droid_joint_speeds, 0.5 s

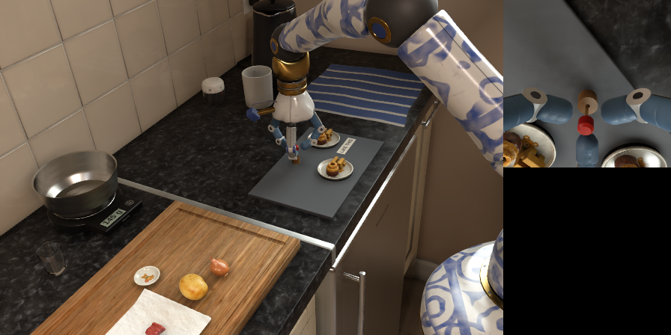R joints 24 41 -28 83 21 61 37, 456 -354 37, 0 1 -100, -6 -100 -1, 25, tips 0 -21 133, 18 10 133, -18 10 133. Torso joints 533. Base. Camera 361 619 659, 16 -81 -56, -99 -14 -9

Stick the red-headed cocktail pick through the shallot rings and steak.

[0.01, 0.03, 0.01, 0.02, 0.01, -0.05, -0.01, 0.82, 0.000, 0.000, 0.000, 0.000, 0.000, 0.000, 0.000, 0.000, 0.000, 0.000, 0.000, 0.000, 0.000]
